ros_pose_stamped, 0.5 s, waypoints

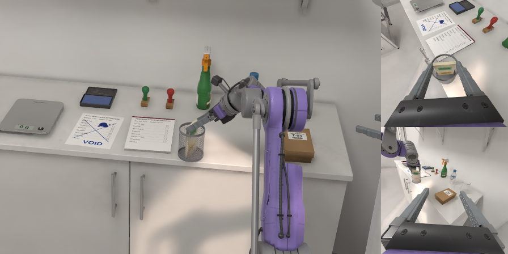R 487 -82 233, 67 72 -19, 73 -68 6, 80. L 599 409 118, 31 66 -68, 91 -42 1, 59. Camera -1095 336 1088, 86 5 -50, 8 -100 5
right_pose: {position: {x: 0.4870, y: -0.0824, z: 0.2327}, orientation: {x: -0.697, y: -0.327, z: -0.593, w: 0.235}}
right_gripper: {position: 0.0800}
left_pose: {position: {x: 0.5991, y: 0.4093, z: 0.1177}, orientation: {x: -0.772, y: -0.496, z: -0.336, w: 0.211}}
left_gripper: {position: 0.0590}

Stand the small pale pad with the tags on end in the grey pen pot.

right_pose: {position: {x: 0.4870, y: -0.0825, z: 0.2327}, orientation: {x: -0.697, y: -0.327, z: -0.593, w: 0.235}}
left_pose: {position: {x: 0.5992, y: 0.4094, z: 0.1163}, orientation: {x: -0.772, y: -0.496, z: -0.336, w: 0.211}}
left_gripper: {position: 0.0730}
